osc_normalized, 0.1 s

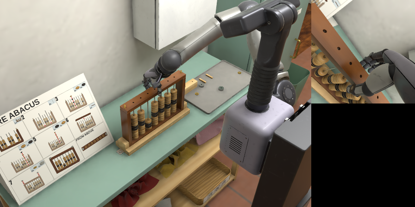R 463 20 209, -4 -10 -99, 100 3 -4, 51, tips 13 7 105, 17 70 106, 4 70 106, -11 70 102. Base. Camera -312 753 1086, 54 -52 -66, -69 -72 0

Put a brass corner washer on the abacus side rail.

[-0.002, 0.000, 0.002, 0.000, 0.000, 0.000, -0.32, 0.000, 0.000, 0.000, 0.000, 0.000, 0.000, -0.006, 0.001, 0.000, 0.000, 0.000, 0.000, 0.000, 0.000, 0.000]
